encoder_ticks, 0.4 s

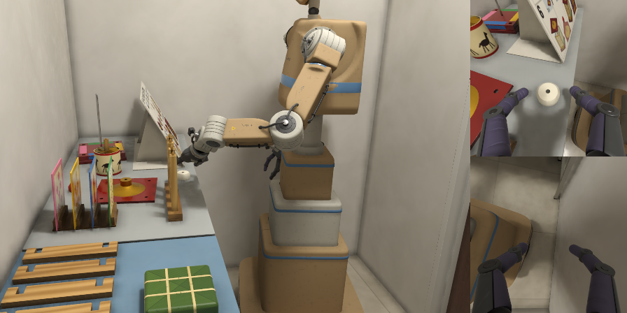R joints -46 12 -1 96 -2 -25 87, 114 -332 612, 40 -1 -92, 25 -96 12, 69, tips 0 -43 146, 0 42 147. L joints 25 36 -27 82 -57 -6 119, 457 187 833, 38 -69 -61, -88 -48 0, 69, tips 0 43 146, 0 -42 147. Torso joints 530. Base. Camera 307 1568 1341, -2 -95 -32, -100 1 2
1530,2183,2032,3135,2020,1759,3033,69,0,-43,146,0,42,147,2335,2458,1743,2985,1399,1982,3402,69,0,43,146,0,-42,147,530,0,0,2048

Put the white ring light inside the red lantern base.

1530,2183,2032,3135,2020,1759,3033,69,0,-43,146,0,43,147,2343,2431,1722,2921,1424,1994,3354,54,0,38,146,0,-36,146,530,0,0,2048
